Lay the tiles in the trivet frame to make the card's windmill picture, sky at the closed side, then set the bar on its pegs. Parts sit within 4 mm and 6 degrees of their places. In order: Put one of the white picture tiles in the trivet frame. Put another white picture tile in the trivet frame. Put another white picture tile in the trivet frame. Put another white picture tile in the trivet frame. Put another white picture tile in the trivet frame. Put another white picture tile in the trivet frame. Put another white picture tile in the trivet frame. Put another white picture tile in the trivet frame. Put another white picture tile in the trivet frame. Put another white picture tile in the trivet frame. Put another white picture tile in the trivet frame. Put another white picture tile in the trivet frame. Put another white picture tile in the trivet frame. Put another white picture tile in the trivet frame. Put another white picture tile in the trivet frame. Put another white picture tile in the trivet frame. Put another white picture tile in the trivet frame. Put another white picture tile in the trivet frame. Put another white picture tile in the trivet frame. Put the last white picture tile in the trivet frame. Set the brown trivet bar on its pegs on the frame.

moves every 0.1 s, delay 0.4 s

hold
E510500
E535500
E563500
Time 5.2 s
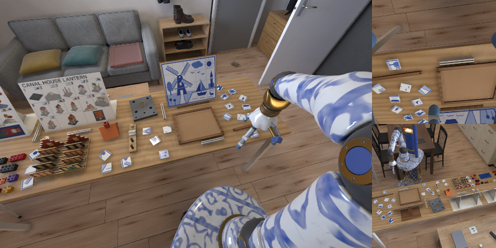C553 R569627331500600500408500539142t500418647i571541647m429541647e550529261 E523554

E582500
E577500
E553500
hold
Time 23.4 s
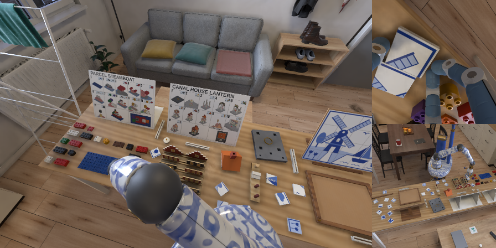C553 R444692298502600500400502501036t500435648i506502646m494502646e488569267 E545554

Rt500507500
hold
hold
R504490498
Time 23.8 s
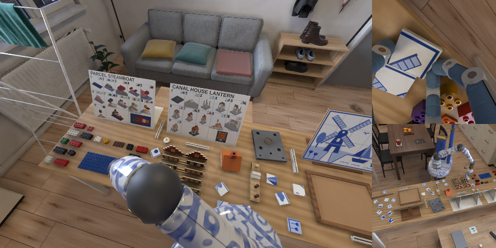C553 R444692298502600500400502501033t500440649i506502646m494502646e488569267 E545554

R511480495
R526472491500504501500
R541471488500508500500
R554475490500511500500
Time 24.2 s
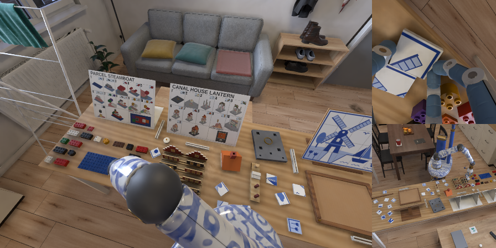C553 R444692298502600500400502501033t500441649i506503646m494503646e488569267 E545554

R562482494500512499500
R566487498499513499500
R567489500499515499500
R567490501500516499500
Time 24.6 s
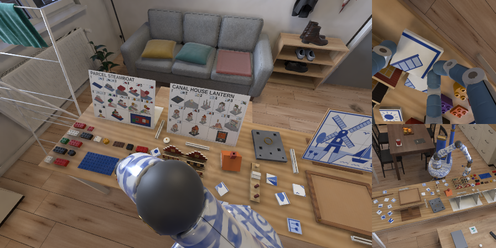C553 R457680294501600500400501508033t500441649i506504646m494504646e496557263 E545554

R567492501500516499500
R567494502499516499500
R567495503499517499500e529488498
R567496504500518499500
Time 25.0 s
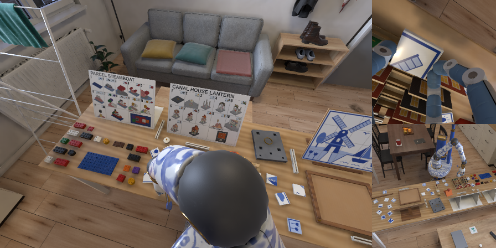C553 R488674293501600500405501531033t500441649i506504646m494504646e515542260 E545554

R567497504500518499500
R568498504500518499500
R568499505500519499500
R568501505500519499500
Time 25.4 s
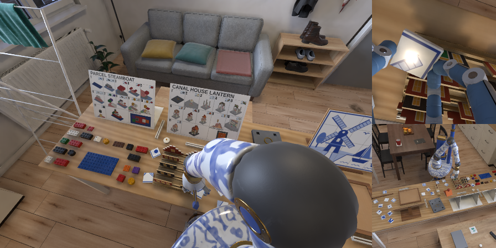C553 R513672294501600499413501550033t500441649i506504646m494504646e525538260 E545554

R568502505499519499500
R568503505499519499500
R568503505500519499500
R568503505500519499500
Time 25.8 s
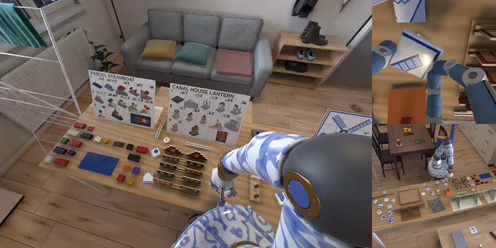C553 R544672295500600499432501574033t500441649i506504646m494504646e542535262 E545554

R568503505500519499500e526510515
R568503505500519499500
R568503504500518498500
R569502503500517498500
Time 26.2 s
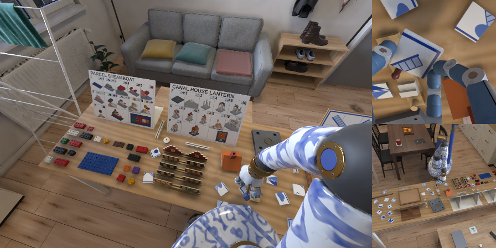C553 R569673297500600499452501588033t500441649i506504646m494504646e552537265 E545554

R568501503500517499500
R567501502500517499500
R567501502500516499500
R566501502501515499500
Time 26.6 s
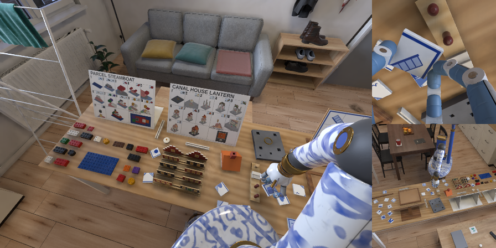C553 R597674298500600498477502597033t500441649i506504646m494504646e564541271 E545554

R566502502501514499500
R566504502500513499500e532530510
R565506503500512499500e533534510
R558508504501510499500e532534507
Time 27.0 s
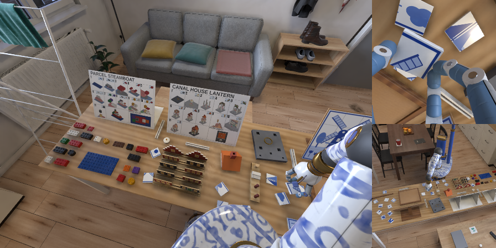C553 R626675299499600498501502600033t500441649i506504646m494504646e578549275 E545554

R548511504501508499500
R532514506
R518515506500502499500
R507509504
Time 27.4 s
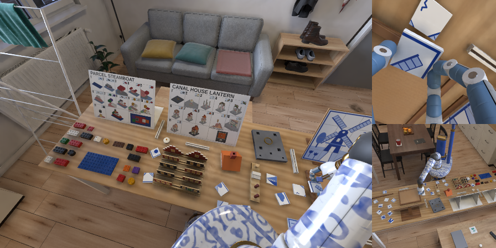C553 R656677300499600498522502598033t500441649i506504646m494504646e596566279 E545554

R501503502
hold
hold
R501503503
